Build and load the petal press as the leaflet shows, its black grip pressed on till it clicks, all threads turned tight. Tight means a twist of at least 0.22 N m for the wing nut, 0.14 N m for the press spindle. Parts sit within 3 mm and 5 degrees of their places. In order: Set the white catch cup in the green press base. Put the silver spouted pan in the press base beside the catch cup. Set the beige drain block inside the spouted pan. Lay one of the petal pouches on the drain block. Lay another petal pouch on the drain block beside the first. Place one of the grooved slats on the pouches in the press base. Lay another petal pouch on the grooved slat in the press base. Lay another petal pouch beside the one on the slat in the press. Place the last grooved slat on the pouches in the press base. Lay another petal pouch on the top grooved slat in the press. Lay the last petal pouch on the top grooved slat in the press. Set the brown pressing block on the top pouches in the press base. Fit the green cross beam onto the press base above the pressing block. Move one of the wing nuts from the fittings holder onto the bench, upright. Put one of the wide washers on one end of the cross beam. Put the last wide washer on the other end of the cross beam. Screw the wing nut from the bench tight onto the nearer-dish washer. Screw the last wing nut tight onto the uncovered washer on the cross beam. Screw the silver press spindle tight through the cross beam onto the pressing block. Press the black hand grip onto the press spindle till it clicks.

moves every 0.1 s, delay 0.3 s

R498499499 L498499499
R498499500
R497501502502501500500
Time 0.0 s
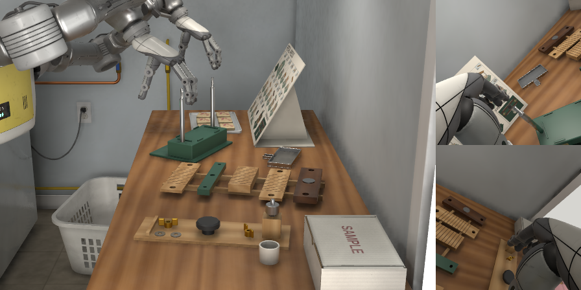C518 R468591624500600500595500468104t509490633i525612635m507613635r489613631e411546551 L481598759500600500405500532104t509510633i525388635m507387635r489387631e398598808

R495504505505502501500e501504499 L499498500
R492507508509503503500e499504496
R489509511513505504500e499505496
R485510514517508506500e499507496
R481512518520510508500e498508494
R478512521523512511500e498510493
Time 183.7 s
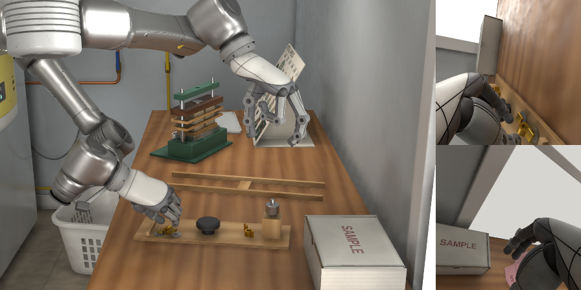C518 R521586532500600500586500449066t512510634i526592636m507592635r489544571e434530482 L469651581531576556410504544008t516467634i517433636m507453580r489456572e427629650

Lt500501501i500498501m500500501r500500501
hold
Lm500500502r500500502
hold
L499501501
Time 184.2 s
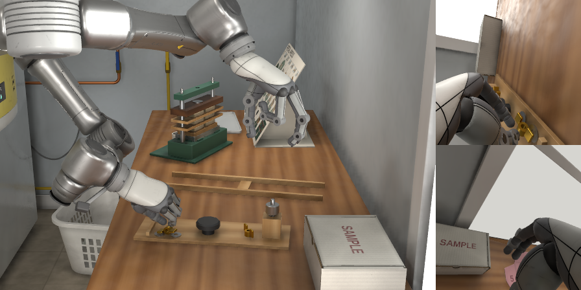C518 R521586532500600500586500449066t512510634i526592636m507592635r489544571e434530482 L469652581531576556410504544001t516463634i517437635m507453579r489456570e427629650

L499503501
L500504501
L500503500e503498500
L501502500
L502501499
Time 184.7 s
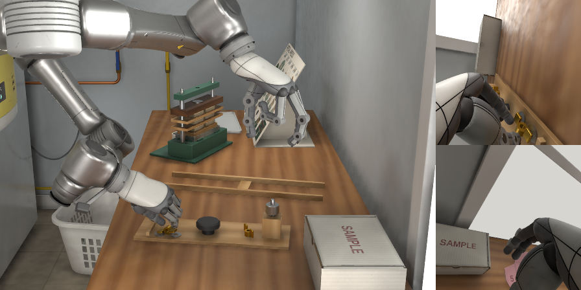C518 R521586532500600500586500449066t512510634i526592636m507592635r489544571e434530482 L469653581531576556410504544006t516465635i517434636m507453581r489456572e427629650

L503501499i499498500
L504501499
L503500499t501497499
Lt501496499
L500498501i500498500
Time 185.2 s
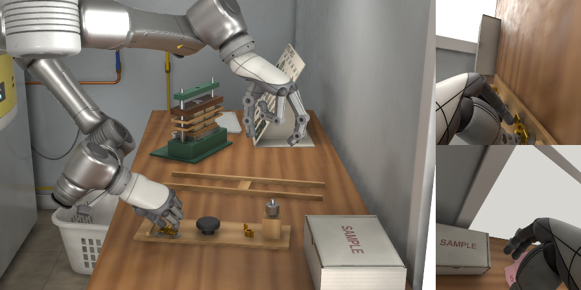C518 R521586532500600500586500449066t512510634i526592636m507592635r489544571e434530482 L470653580531576556410504544008t515468635i517435636m507453580r489456572e427628649

L499495502
hold
Lt500501500i500501500
Li500501500
hold
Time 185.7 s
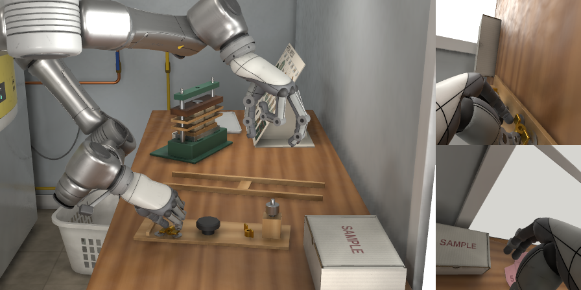C518 R522587532500600500586500449066t512510634i526592636m507592635r489544571e434530482 L471653580531577556410504544005t516465634i517433635m507453580r489456572e428628649

hold
L498500501500499500500
L498503502
L499503501500499500500
L502502500e506494499
L502500498e509491498
L499499498e509492498
